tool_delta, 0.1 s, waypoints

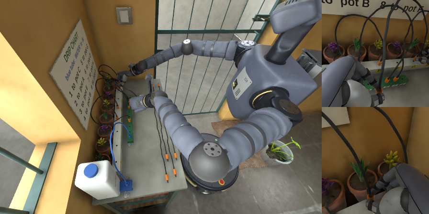R -254 666 761, -39 77 -51, -84 -7 53, 1, tips 17 36 124, 18 58 126, 7 45 62, -10 43 56, -22 42 51. L -87 566 538, 0 70 71, 96 -20 20, 2, tips 16 -35 124, 16 -58 126, 7 -45 62, -10 -43 56, -22 -42 51. Base. Camera 751, 4 75 66, 100 -6 0

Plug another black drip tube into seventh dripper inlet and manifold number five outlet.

R497499503500500500499t502531485i504467482m500500500r500500500l501499501 L500501500501499500498t501485495i503516494m500500500r500500500l501500500 B500500500
